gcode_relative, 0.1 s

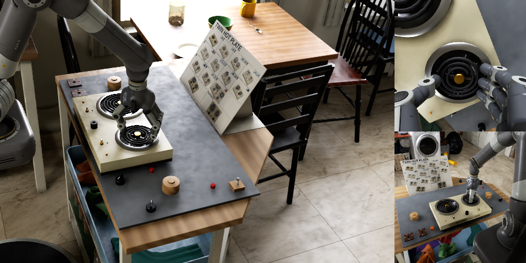R 504 -58 967, 2 -1 -100, 82 -58 2, 75, tips 0 -51 175, 30 47 178, 0 47 176, -30 47 178. Base. Camera -41 -1405 2050, 40 70 -59, 89 -45 8

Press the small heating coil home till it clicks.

G91 G1 X0.0 Y0.0 Z0.0 A0.0 B0.0 C0.0 S74.7
M100 (thumb) 0.0 1.2 0.6
